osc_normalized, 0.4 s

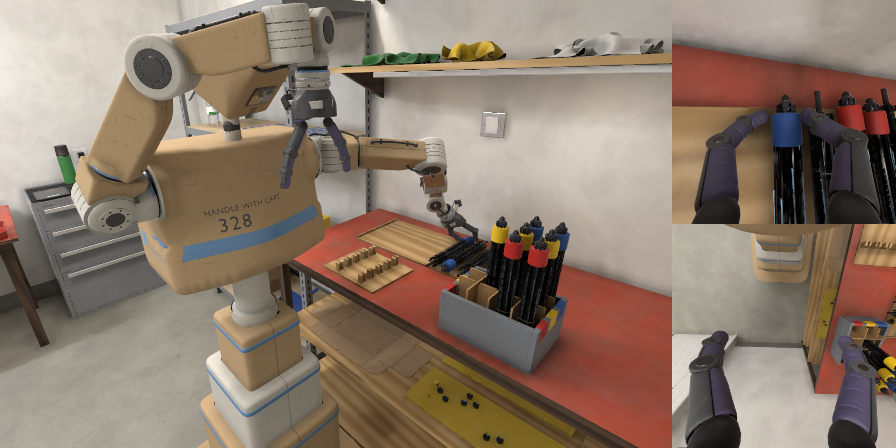R 282 32 1269, 0 0 -100, 0 100 0, 126, tips 0 -74 146, 0 74 147. L 185 821 832, 29 60 -75, 93 -1 36, 38, tips 0 28 146, 0 -26 146. Base. Camera 815 -394 1447, -70 61 -39, 67 74 -4

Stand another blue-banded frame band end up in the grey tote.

[0.001, 0.003, -0.001, 0.000, 0.000, 0.000, -1.00, 0.000, 0.000, 0.000, 0.000, 0.000, 0.000, 0.001, 0.002, -0.005, 0.000, 0.000, 0.000, 0.56, 0.000, -0.038, 0.000, 0.000, 0.034, 0.001, 0.000, 0.000, 0.000]
